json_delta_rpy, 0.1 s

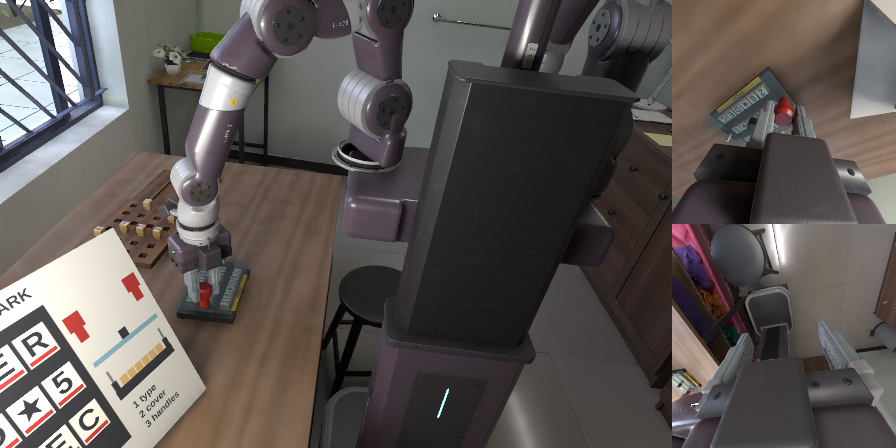R 306 -167 280, 0 0 -100, 0 -100 0, 94. L -111 456 78, 0 0 -100, -70 71 -1, 29. Base. Camera -739 223 661, 84 1 -54, 8 -99 10

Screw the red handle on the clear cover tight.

{"left": {"rotation": {"roll": 0.0, "pitch": 0.1, "yaw": -12.0}, "grip": 0.24}}
